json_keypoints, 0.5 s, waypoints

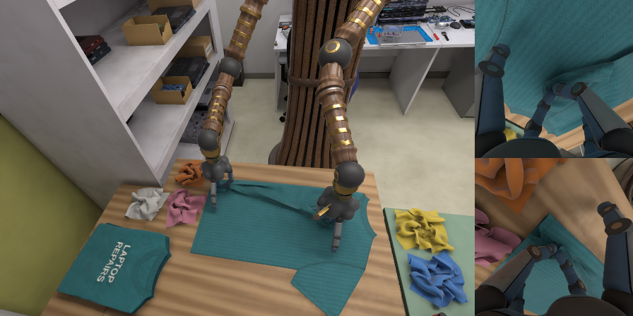R 676 -387 816, 0 0 -100, -8 100 0, 0, tips 0 -4 179, 115 0 177, -1 15 178, -115 0 177. L 756 92 824, 0 0 -100, 8 -100 0, 0, tips 0 10 178, 116 0 177, 0 -9 178, -115 0 177. Base. Camera 1244 -49 1699, -62 -26 -74, -26 96 -11
{"right": {"points": [676.4, -386.6, 935.7, 676.8, -396.7, 815.7, 675.3, -376.7, 815.7], "thumb": [0.0, -4.0, 178.7], "index": [115.4, 0.0, 176.8], "middle": [-0.6, 15.4, 177.9], "ring": [-115.5, 0.2, 177.2]}, "left": {"points": [757.0, 92.1, 943.7, 757.2, 82.3, 823.6, 755.7, 102.2, 823.7], "thumb": [0.0, 10.0, 178.2], "index": [115.8, 0.0, 177.2], "middle": [-0.3, -8.9, 178.4], "ring": [-115.4, 0.0, 177.1]}, "base": [0.0, 0.0, 0.000]}

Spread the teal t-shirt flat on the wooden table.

{"right": {"points": [672.6, -387.0, 939.9, 673.1, -397.1, 819.9, 671.6, -377.2, 819.9], "thumb": [0.0, 24.1, 157.6], "index": [115.5, 0.0, 176.7], "middle": [0.4, -24.2, 148.0], "ring": [-115.7, 0.2, 177.1]}, "left": {"points": [752.8, 91.6, 952.2, 753.2, 81.3, 832.2, 751.6, 101.6, 832.2], "thumb": [0.0, -17.9, 158.4], "index": [115.5, 0.0, 177.3], "middle": [-0.3, 29.4, 146.4], "ring": [-115.5, 0.0, 176.8]}, "base": [-0.4, 0.3, 0.000]}
